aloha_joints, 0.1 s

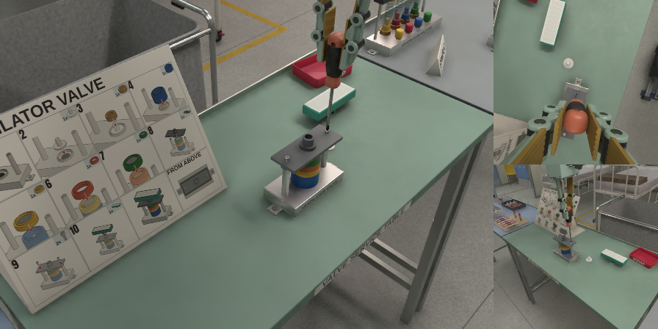R joints -25 40 76 0 64 107, 839 378 289, 0 0 -100, -99 -14 0, 31. Torso joints 157. Camera 379 1066 736, 53 -54 -66, -71 -70 0
[-0.437, 0.697, 1.332, 0.000, 1.113, 1.871, 0.17, 0.157]

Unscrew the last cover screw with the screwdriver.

[-0.438, 0.697, 1.337, 0.000, 1.107, 1.497, 0.00, 0.156]
